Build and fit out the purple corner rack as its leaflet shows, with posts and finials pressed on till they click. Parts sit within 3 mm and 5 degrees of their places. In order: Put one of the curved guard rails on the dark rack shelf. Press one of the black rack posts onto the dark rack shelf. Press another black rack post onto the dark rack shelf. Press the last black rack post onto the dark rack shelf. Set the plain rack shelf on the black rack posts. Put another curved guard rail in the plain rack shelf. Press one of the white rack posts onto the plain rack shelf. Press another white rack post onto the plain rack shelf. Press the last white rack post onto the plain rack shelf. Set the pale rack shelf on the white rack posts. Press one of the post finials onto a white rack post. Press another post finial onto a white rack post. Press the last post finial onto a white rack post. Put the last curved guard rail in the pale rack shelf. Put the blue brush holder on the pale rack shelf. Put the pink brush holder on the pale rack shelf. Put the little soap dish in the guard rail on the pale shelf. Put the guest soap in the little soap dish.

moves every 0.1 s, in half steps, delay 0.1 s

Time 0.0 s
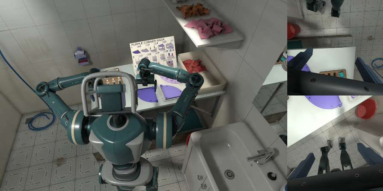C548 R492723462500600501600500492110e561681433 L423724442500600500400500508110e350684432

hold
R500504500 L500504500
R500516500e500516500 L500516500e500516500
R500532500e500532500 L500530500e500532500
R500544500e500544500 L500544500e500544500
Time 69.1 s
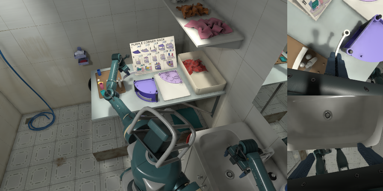C548 R605751344500600500536500407110e611714271 L457753536524594523568501426003e430727453

L538504467497430500500
L539504466499426498500e481502484
L538504464499426498500e491502492
L538504464499426498500e501500502
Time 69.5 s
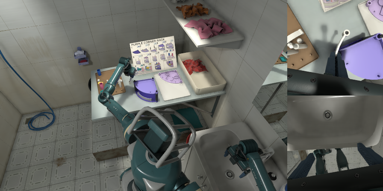C548 R605751344500600500536500407110e611714271 L465754529510594533595501469003e425727449

L537506463497426500500e509500508
L537504463497428500500
L539504462497428500500
L539506462498428501500
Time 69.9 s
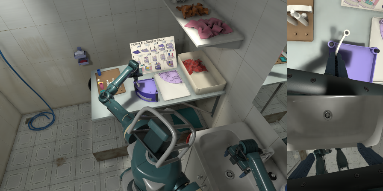C548 R605751344501600500536500407110e611713271 L472755522495594534599500515003e427727451

L539510462498428501500
L537516463498430501500
L532520466500438500500
L524520475500452500500
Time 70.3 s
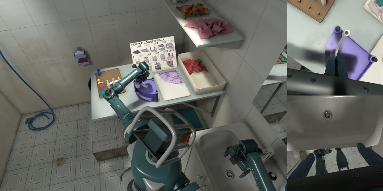C548 R605751344500600500536500407110e611713271 L481757513477594526574500567003e436727458

L516518481499466498500
L509512488499482498500
L504506495
hold
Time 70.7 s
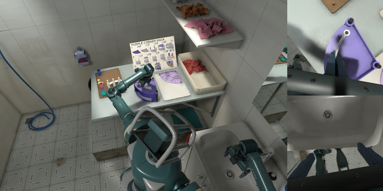C548 R605751344500600500536500407110e611713271 L484760510472594520559500581003e438727459

hold
hold
L494502489500500503500
L490506480501502504500
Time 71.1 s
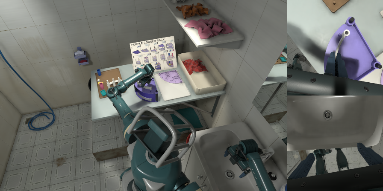C548 R605751344500600500536500407110e611713271 L484761509472594520559500581003e438727459

L491508484501502504500
L496508495
L500510500
L500510500
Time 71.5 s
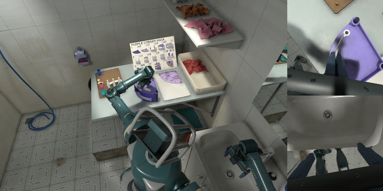C548 R605751344500600500536500407110e610713271 L483762507470593521559501580003e436727458

L500512500
L500516500
L500514500
L500508500
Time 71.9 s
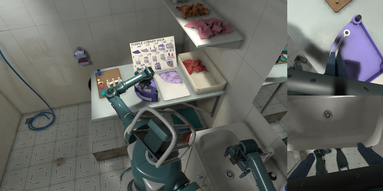C548 R605751344500600500536500407110e611713271 L483765507470593521560501580003e436727457

L500504500
hold
hold
L500502500500500500511
hold
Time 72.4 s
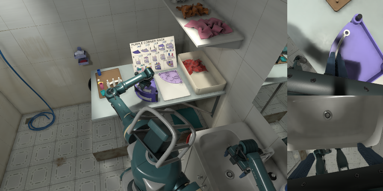C548 R605751344500600500536500407110e611713271 L483766507471593521560501580007e435727457

L500500500
hold
L497488502
L494468505500502500500
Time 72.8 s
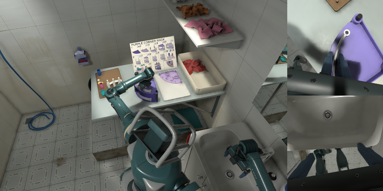C548 R605751344500600500536500407110e611713271 L483765507470593521560501580014e435727457

L477460517500506500500
L450466537500514500500
L424478556499518498521e470502480
L410486566500522497500e472502479
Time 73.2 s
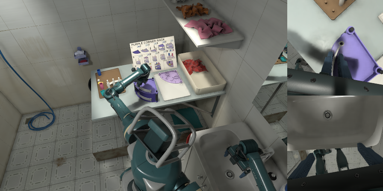C548 R605751344500600500536500407110e611714271 L473758514473594523566501575015e432726455

L405492570502524499500e475500479
L402496572502526499500e481498484
L402504572502526499500e488498491
L405512570502526499500e496502498
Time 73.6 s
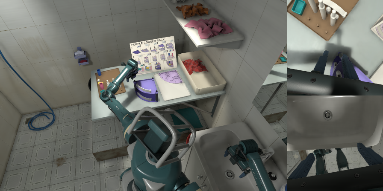C548 R605751344500600500536500407110e610714271 L452757529479594526579501562035e428726452

L409518569503524500500e505500504
L416518565503522500500
L430516554503518500500
L446512542503514500500
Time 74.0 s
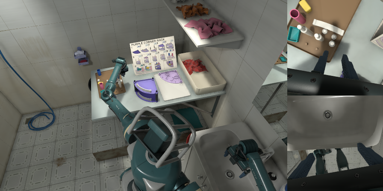C548 R605751344500600500536500407110e610714271 L434761542484594529588500548035e431726454

L467508527503510500500
L485502513
hold
hold
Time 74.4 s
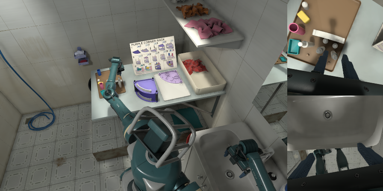C548 R605751344500600500536500407110e610714271 L430762546485594531590500544035e433726456

hold
L504504499500500503500
L509512498
L507526500
